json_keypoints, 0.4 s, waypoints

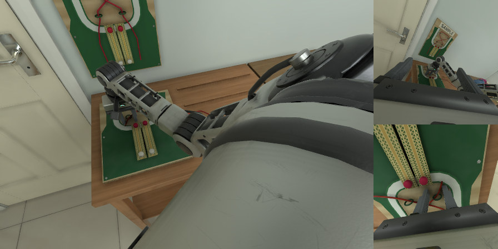R 521 -265 824, 6 -4 -100, 55 84 0, 33. L 398 93 1147, 55 -83 -7, -78 -54 32, 110. Base. Head -52 52. Camera 87 -59 1342, 38 -48 -79, -78 -62 0
{"right": {"points": [513.4, -260.3, 943.9, 506.3, -287.1, 824.2, 535.2, -242.9, 824.2]}, "left": {"points": [332.6, 193.2, 1155.3, 348.0, 58.2, 1168.0, 449.0, 128.3, 1125.8]}, "base": [0.0, 0.0, 0.000], "head": [-0.903, 0.907]}

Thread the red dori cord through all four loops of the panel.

{"right": {"points": [512.8, -260.3, 943.1, 514.2, -273.0, 823.3, 525.2, -256.3, 823.4]}, "base": [-0.1, 0.0, 0.000], "head": [-0.901, 0.906]}
